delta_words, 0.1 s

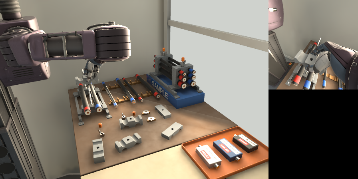R -232 338 831, -42 90 -16, -34 1 94, 31, tips 13 13 105, 19 57 106, 6 58 105, -9 36 47, -18 35 42. Base. Camera 529, -3 44 90, 100 7 0

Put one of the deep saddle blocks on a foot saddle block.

R down 3 away 1 tipaway 1 close 15t502515498i499493499m500494498r500499501l500500500 B500500500
